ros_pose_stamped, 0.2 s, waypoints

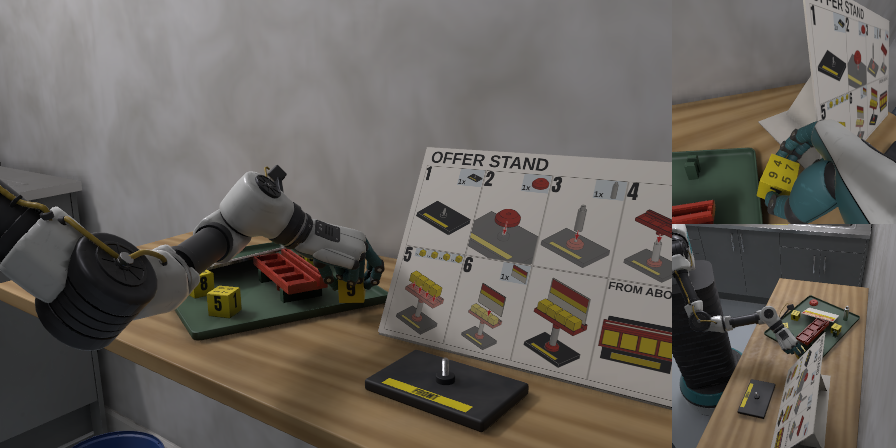R 470 -616 61, 45 -10 -89, 8 -99 15, 36, tips 15 20 124, 23 71 125, 7 71 125, -9 41 58, -21 41 52. Base. Camera -568 -800 424, 95 19 -25, 18 -98 -4
pose: {position: {x: 0.4697, y: -0.6163, z: 0.0613}, orientation: {x: 0.971, y: 0.056, z: 0.226, w: 0.062}}
gripper: {position: 0.0356}
thumb: {thumb_x: 0.0151, thumb_y: 0.0204, thumb_z: 0.1239}
index: {index_x: 0.0234, index_y: 0.0713, index_z: 0.1250}
middle: {middle_x: 0.0066, middle_y: 0.0707, middle_z: 0.1249}
ring: {ring_x: -0.0095, ring_y: 0.0409, ring_z: 0.0575}
little: {little_x: -0.0212, little_y: 0.0405, little_z: 0.0520}
base: {forward: 0.0000, left: 0.0000, turn_left: 0.000}

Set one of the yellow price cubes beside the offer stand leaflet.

pose: {position: {x: 0.4195, y: -0.6100, z: 0.0570}, orientation: {x: 0.974, y: -0.007, z: 0.218, w: 0.068}}
gripper: {position: 0.0206}
thumb: {thumb_x: 0.0162, thumb_y: 0.0349, thumb_z: 0.1210}
index: {index_x: 0.0226, index_y: 0.0640, index_z: 0.1234}
middle: {middle_x: 0.0064, middle_y: 0.0643, middle_z: 0.1231}
ring: {ring_x: -0.0104, ring_y: 0.0417, ring_z: 0.0567}
little: {little_x: -0.0211, little_y: 0.0415, little_z: 0.0513}
base: {forward: 0.0000, left: 0.0000, turn_left: 0.001}
